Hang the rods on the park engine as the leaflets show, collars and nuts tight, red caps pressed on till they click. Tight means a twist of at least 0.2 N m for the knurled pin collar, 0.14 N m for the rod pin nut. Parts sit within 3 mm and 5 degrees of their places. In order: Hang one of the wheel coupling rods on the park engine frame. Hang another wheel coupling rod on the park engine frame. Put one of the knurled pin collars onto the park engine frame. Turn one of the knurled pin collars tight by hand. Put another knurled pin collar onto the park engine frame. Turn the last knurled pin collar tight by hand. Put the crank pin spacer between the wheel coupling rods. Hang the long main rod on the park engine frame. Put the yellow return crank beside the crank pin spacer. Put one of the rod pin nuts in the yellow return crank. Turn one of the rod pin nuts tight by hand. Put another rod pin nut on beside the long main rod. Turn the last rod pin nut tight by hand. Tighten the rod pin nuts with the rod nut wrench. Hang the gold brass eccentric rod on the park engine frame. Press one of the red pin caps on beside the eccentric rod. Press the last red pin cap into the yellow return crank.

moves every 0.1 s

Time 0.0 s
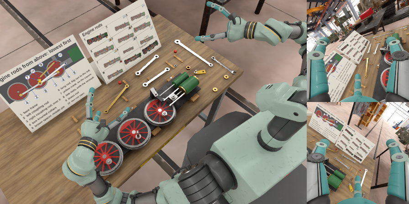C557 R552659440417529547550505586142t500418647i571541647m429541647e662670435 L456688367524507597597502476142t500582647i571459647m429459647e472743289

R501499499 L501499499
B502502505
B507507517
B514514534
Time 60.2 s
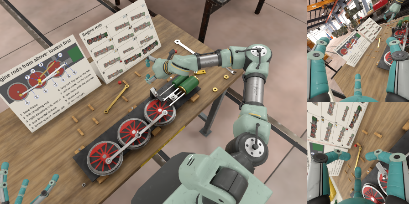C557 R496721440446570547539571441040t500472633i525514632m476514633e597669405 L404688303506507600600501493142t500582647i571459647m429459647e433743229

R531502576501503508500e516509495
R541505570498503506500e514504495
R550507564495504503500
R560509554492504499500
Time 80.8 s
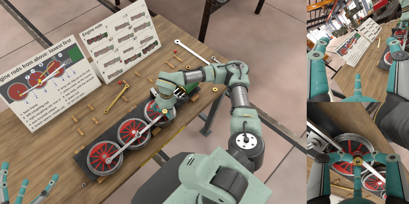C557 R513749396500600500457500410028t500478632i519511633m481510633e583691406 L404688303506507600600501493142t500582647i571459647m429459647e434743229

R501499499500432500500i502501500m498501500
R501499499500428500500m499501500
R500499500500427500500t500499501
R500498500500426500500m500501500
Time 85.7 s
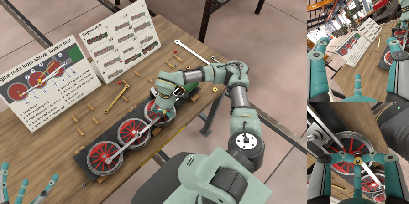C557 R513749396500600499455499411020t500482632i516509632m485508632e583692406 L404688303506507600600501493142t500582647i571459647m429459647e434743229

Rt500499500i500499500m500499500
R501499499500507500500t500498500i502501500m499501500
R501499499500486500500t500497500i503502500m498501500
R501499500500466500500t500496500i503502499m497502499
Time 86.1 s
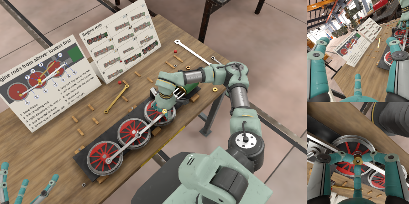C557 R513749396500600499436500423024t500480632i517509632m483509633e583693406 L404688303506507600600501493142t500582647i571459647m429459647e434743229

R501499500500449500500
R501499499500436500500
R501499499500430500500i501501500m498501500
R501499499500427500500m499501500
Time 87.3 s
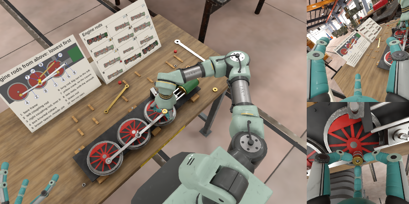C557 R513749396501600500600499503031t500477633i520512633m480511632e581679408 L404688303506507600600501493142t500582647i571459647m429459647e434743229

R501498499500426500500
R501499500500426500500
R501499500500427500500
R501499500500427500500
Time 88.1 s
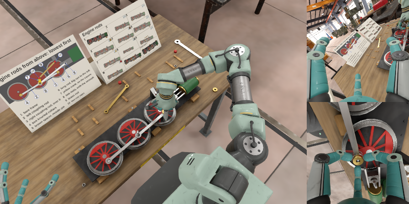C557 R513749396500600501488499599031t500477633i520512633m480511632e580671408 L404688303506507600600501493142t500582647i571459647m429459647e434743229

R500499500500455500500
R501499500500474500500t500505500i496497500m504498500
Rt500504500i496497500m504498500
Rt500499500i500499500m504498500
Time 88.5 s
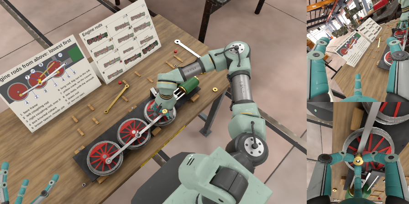C557 R513749396500600501450499587022t500482633i517510633m483510633e579668408 L403688303506507600600501493142t500582647i571459647m429459647e434743229

R501499499t500500498i498498498m502499499
Rt500503497i494496496m505497497
Rt500506496i491495494m507496495
Rt500504498i493496496m505497496
Ri494496496
hold
R501498498
Rt500504498m505497497
Ri493495495m506496496
Rt500505497i492494494m507496495
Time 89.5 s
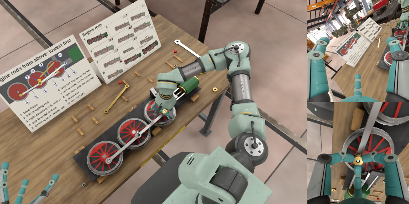C557 R513749396500600501449499586020t500482632i516510632m485509632e579668408 L404688303506507600600501493142t500582647i571459647m429459647e434743229

Rm508495495
hold
R501498498500503500500
R501498498500513500500
R501498498500527500500
R501498498500545500500
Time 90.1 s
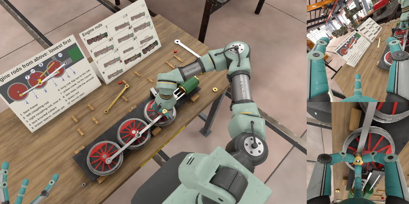C557 R513749396500600500456499590020t500482632i516509632m485509632e579668408 L404688303506507600600501493142t500582647i571459647m429459647e434743228

R501499498500560500500
R501499498500570500500
R501499498500574500500
R501499499500576500500
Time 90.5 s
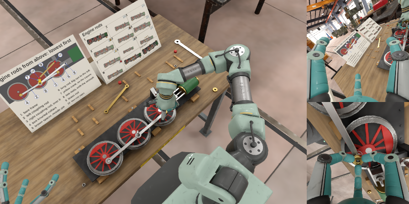C557 R513749396500600500519500598020t500482632i516509632m485509632e580672408 L404688303506507600600501493142t500582647i571459647m429459647e434743228

R501499499500576500500
R501499499500576500500
R501499499500576500500
R501499499500575500500
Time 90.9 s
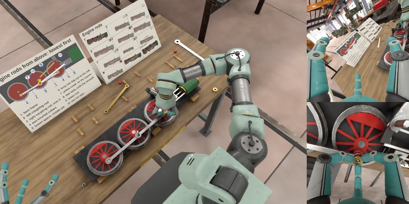C557 R513749396500600500591500541020t500482632i516509632m485509632e581677408 L404688303506507600600501493142t500582647i571459647m429459647e434743228

R501499499500575500500
R501499499500575500500t500505498i491495494m506495495
R501499500500576500500
R501499500500576500500
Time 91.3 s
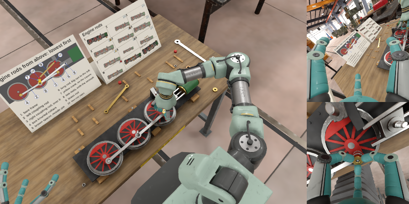C557 R513750396500600499591500459020t500481632i516508632m485508631e582682408 L403688303506507600600501493142t500582647i571459647m429459647e434743228

R501499500500576500500
R501499500500575499500
R501499500500575499500e499511499
R501499500500575500500
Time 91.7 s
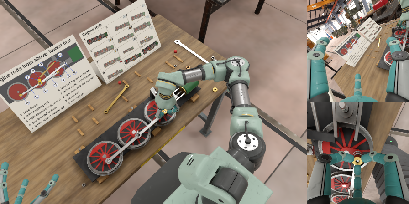C557 R513750396500600499529499404020t500482632i515509632m484508632e582687407 L403688303506507600600501493142t500582647i571459647m429459647e434743229

R502499500500575500500
R502499499500575500500
R502499499500570500500t500504498i495496496m505496497
R502499499500548500500t500501499i498499499m502499499
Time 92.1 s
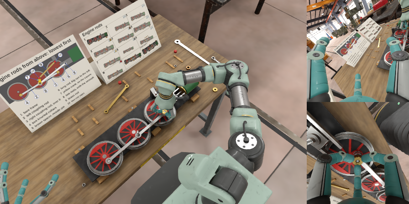C557 R513750396500600500449500414020t500482632i515509632m484508632e583691406 L403688303506507600600501493142t500582647i571459647m429459647e434743229

R502499499500521500500t500499500i501500500m499500500
R502499499500495500500t500497500i502501500m498501500
R502499499500476500500t500496500i503501500m498501500
R501499499500457500500i503501500m498501499
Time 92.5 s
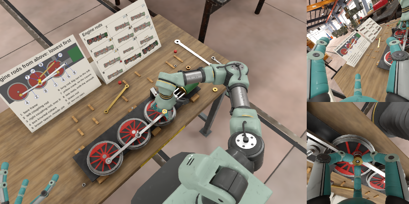C557 R513750396500600500440500420025t500479632i517510632m482510632e583692406 L404688303506507600600501493142t500582647i571459647m429459647e434743229

R501499499500442500500
R500498500500432500500t500499500
R501498500500428500500i501501500m499501500
R501498500500427500500i501501500m499501501
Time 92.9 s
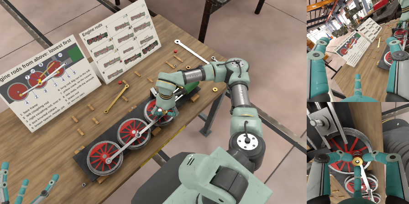C557 R513750396500600500506500400029t500477632i519511632m480510631e583688407 L404688303506507600600501493142t500582647i571459647m429459647e434743229

R501499499500426500500
R501499499500426500500
R501499499500426500500
R501499499500427500500
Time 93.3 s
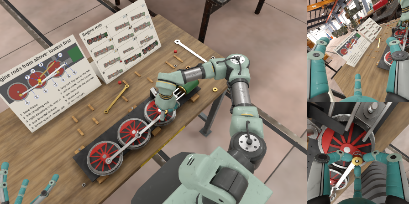C557 R513750396501600500578499437030t500477632i520512632m480511632e582683408 L404688303506507600600501493142t500582647i571459647m429459647e434743229

R500498499500427500500m500501500
R500498499500427500500
R501498500500426500500
R501499500500426500500
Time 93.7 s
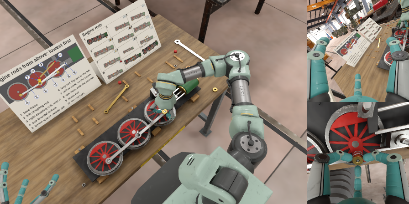C557 R513750396501600500599499515030t500477632i520512632m480512632e581678408 L404688303506507600600501493142t500582647i571459647m429459647e434743229

R501499500500426500500
R501499499500426500500
R501499499500427500500
R501499499499427500500
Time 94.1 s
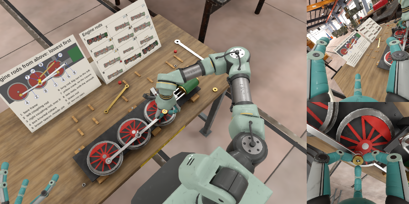C557 R513750396500600501556499583030t500477632i520512632m480512632e580674408 L404688303506507600600501493142t500582647i571459647m429459647e434743229

R501499499500427500500
R501499500500426500500
R501499499500430500500t500505500i496498500m504497500e494484500
R500498500500446500500
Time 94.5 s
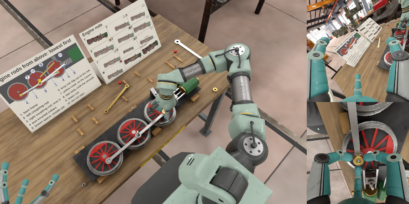C557 R513750396500600501477499597029t500478632i519511632m480512632e580670408 L404688303506507600600501493142t500582647i571459647m429459647e434743229

R501498500500465500500i496498500
R501499500500482500500t500503500i496497500m504498500
Rt500498500i500499500m501500500
R501499499t500501499i497497498m504499498
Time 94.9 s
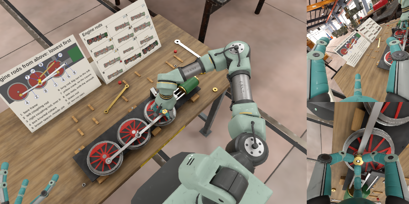C557 R513749396500600500448499586022t500481633i516510633m483509633e579667408 L404688303506507600600501493142t500582647i571459647m429459647e434743229

Rt500503497i494496495m507497495
Rt500503498i495497496m505498497
Rt500502499i496497497
R501498499500507500500t500502499i495497497
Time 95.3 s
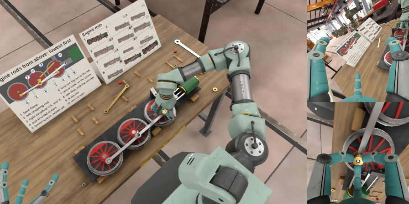C557 R513750396500600500448500586021t500482631i516510632m484508632e579667408 L404688303506507600600501493142t500582647i571459647m429459647e434743229

R501498499500519500500m505498497
R501499499500536500500t500503499
R501499499500554500500i494497497m505497497
R501499499500566500500
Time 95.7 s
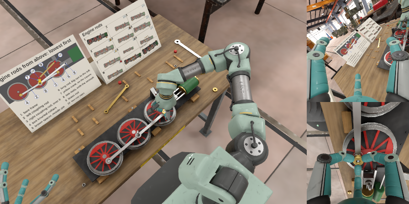C557 R513750396500600500488500599020t500482632i516509632m485509632e579669408 L404688303506507600600501493142t500582647i571459647m429459647e434743229

R501499499500572500500
R501499499500574500500t500503498i493497496m506496497
R501499499500575500500t500504498i492496495m506496496
R501499499500576500500t500504497i491496494m507496495
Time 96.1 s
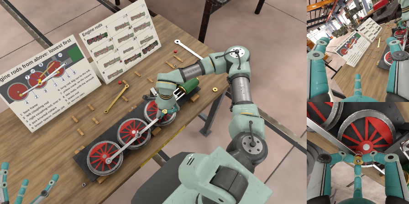C557 R513750396500600500565500576020t500482632i516509632m485508632e580674408 L404688303506507600600501493142t500582647i571459647m429459647e434743228

R501499499501576500500
R501499499501576500500
R501499499500576500500i491496495
R502499499500576500500
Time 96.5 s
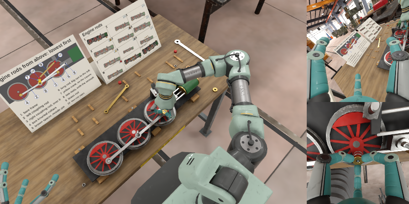C557 R513750396500600500600500500020t500482631i516509632m485508631e581679408 L403688303506507600600501493142t500582647i571459647m429459647e434743228

R502499500500575500500
R502499499500575500500
R502499499500575500500
R502499499500576500500
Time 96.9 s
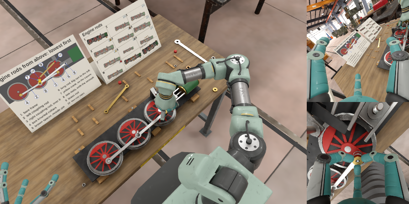C557 R513750396500600500567500425020t500481631i516508632m485508631e582684408 L403688303506507600600501493142t500582647i571459647m429459647e434743228

R502499499500576500500
R502499499500576500500
R502499499500576500500
R502499499500575500500i492498496e499512498
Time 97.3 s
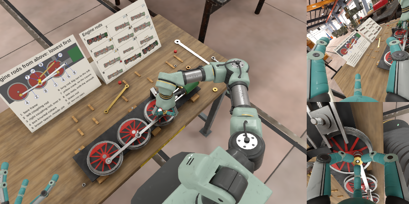C557 R513750396500600500498500400020t500481631i515508632m484508632e583689407 L403688303506507600600501493142t500582647i571459647m429459647e434743228

R502499499500575500500m508497496
R502499499500559500500t500502499i496499498m504498498
Rt500499500i500499500m500499500
R501499499500507500500t500498500i502500500m499500500
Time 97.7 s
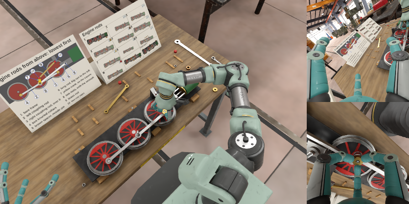C557 R513750396500600500433500425021t500481631i516509632m483509632e583692406 L404688303507507600600501493142t500582647i571459647m429459647e434743229

R501499499500486500500t500496501i503501500m498501500
R501499500500466500500t500496500m498501499
R501499500500449500500i502502500
R501499499500436500500t500499500
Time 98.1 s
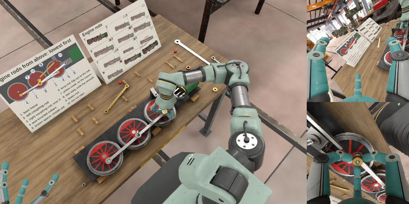C557 R513750396500600500467500406028t500477631i518510632m480510632e583691406 L404688303507507600600501493142t500582647i571459647m429459647e434743229

R501498499500430500500
R501498499500427500500i501501500
R500499499500427500500i502501500m499501500
R500499500500426500500t500500501m499502501
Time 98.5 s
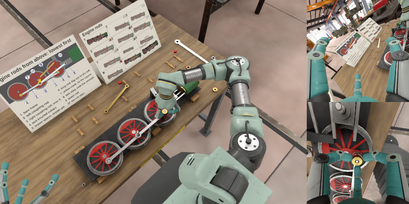C557 R513750396500600500546499411029t500477632i519511632m480510632e583686407 L404688303506507600600501493142t500582647i571459647m429459647e434743229

R500499500500426500500
R501498500500426500500
R501498499500427500500
R501499499500427500500
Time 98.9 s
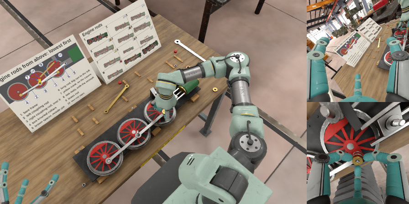C557 R513750396501600500596499474031t500477632i520512632m480511632e582681408 L404688303506507600600501493142t500582647i571459647m429459647e434743229

R501499499500426500500
R501499499500426500500
R501498499500426500500
R501499499500427500500
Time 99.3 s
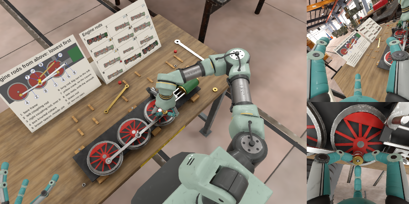C557 R513750396501600500584499554031t500477632i520512632m480512632e581676408 L404688303506507600600501493142t500582647i571459647m429459647e434743229

R501499499500427500500
R501499500500426500500
R501498500500426500500
R501499500500426500500
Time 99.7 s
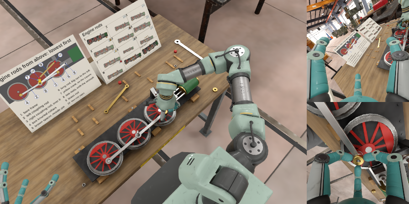C557 R513750396500600501527499596031t500477632i520512632m480512632e580672408 L404688303506507600600501493142t500582647i571459647m429459647e434743229

R500499499499427500500t500501500m501500500
R500499499500438500500t500505500i496498500m504498500
R501498499500456500500
R501498500500474500500t500504500m504498500
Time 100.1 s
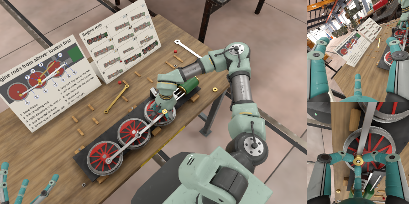C557 R513750396500600501454499589024t500481632i518510632m482510633e579669408 L404688303506507600600501493142t500582647i571459647m429459647e434743229

Rt500503500i496498500m500499500
Rt500503500i501500500m499500500
R501499499t500499499i499499499m502499499
Rt500501498i496497497m506497497
Rt500504497i491495495m509495495
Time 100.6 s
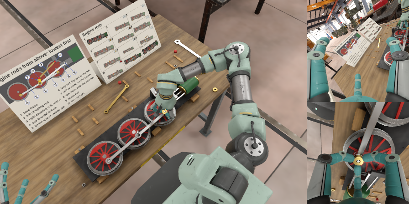C557 R513750396500600500448500585022t500482632i517510632m484509632e579668408 L404688303506507600600501493142t500582647i571459647m429459647e434743229

Ri492495495
Rt500503499i494496497m506497497
R501499499500507500500t500506497i491494494m509495494
R501499499500519500500t500508495i488492492m512493492
R501499499500536500500t500509494i486491490m514492490e498504500
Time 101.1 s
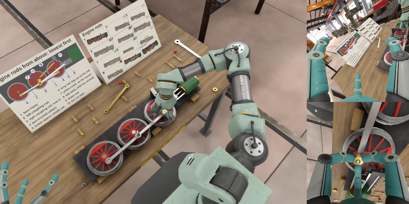C557 R513750396500600500454500589020t500483632i516509632m485509632e579669408 L404688303506507600600501493142t500582647i571459647m429459647e434743229

R501499499500552500500t500508495i487493491m512492491
R501499499500563500500
R501499499500569500500t500509494i486493490m513492490
R501499499500571500500t500510493i484491489m515491489
